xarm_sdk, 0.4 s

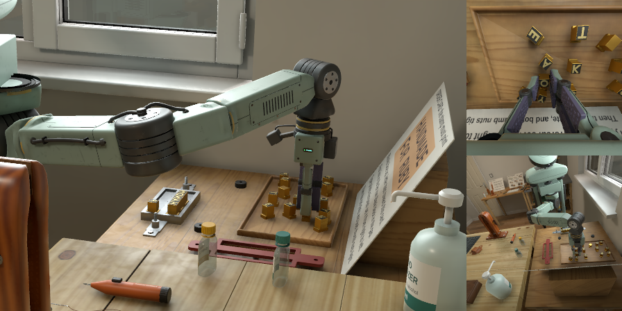R 798 4 39, 0 0 -100, 25 97 0, 21. Base. Camera 635 -1395 585, 1 95 -31, 100 0 4
arm.set_servo_cartesian([798.3, 3.8, 38.7, 179.9, 0.0, 165.7])
arm.set_gripper_position(145)
base.move(0.0, 0.0, 0.0)

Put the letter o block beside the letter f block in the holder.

arm.set_servo_cartesian([798.2, 3.7, 46.7, 179.9, 0.1, 165.7])
arm.set_gripper_position(105)
base.move(0.0, 0.1, 0.0)
